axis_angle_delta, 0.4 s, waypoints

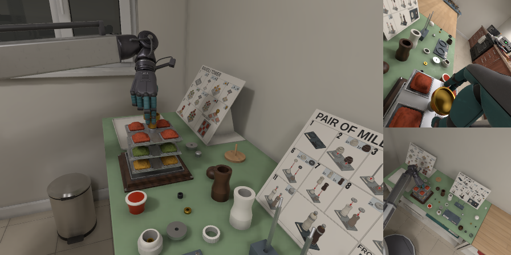R 698 310 192, 1 0 -100, 7 -100 0, 63, tips 15 8 122, 23 87 123, 6 86 123, -9 30 74, -18 31 65. Base. Camera 780 -378 452, 6 92 -40, 100 -5 4

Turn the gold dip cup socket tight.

position: -0.1 0.0 0.0; rotation: 0.00 0.03 1.00 34.1; gripper: 6.1; thumb: 0.0 0.1 0.0; index: 0.0 -0.1 0.0; middle: 0.0 0.0 0.0; ring: 0.0 0.1 0.4; little: 0.0 0.1 0.5
base: 0.0 0.0 0.0
